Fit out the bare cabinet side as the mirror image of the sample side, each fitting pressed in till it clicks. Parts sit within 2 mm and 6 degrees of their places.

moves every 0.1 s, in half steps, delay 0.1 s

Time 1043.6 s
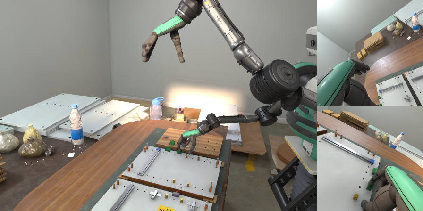C519 R539663532482596481407489536023t515520624i515574625m506543574r490540566l479539560e651622559 L505529450500600501599500483096t515512623i521394624m504394625r487393622l472396602e577538406

R500490502
R500486500
R500478500i500498500
R500472504i500499500
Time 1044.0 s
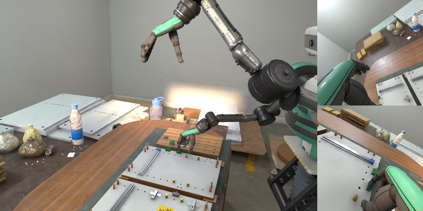C519 R538662532484597481407492536023t515520624i514573626m506543574r490540566l479539560e650622560 L504530451500600501599500483096t515512623i521394624m504394625r487393622l472396602e577538406

R490462515504500496500i501500500
R481456532509500493500
R464458557513502489500i500501500
R456472578515502488500
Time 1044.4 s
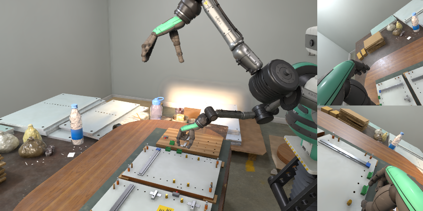C519 R536653537487598484407493535023t515520624i515573626m506543574r490540566l479539560e645618562 L505529451500600501599500483096t515512623i521394624m504394625r487393622l472396602e577538406

R449490587517500488500
R451510587517500488500
R458528570515500490500
R470538553513500491500
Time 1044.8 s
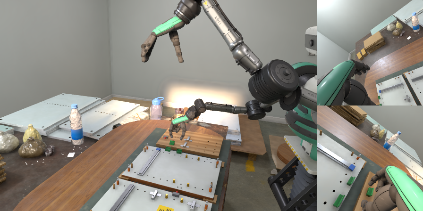C519 R526653554496600496407497536023t515520624i515573626m506543574r490540566l479539560e634613562 L505529451500600501599500483096t515512623i521394624m504394625r487393622l472396602e577538406

R483536526509500495500
R493528511
R500516500502500500500
hold
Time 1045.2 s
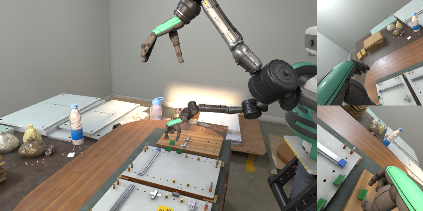C519 R523659560499600500407499536023t515520624i515573626m506543574r490540566l479539560e631613560 L504530451500600501599500483096t515512623i521394624m504394625r487393622l472396602e577538406

hold
hold
R500506500
R502514500
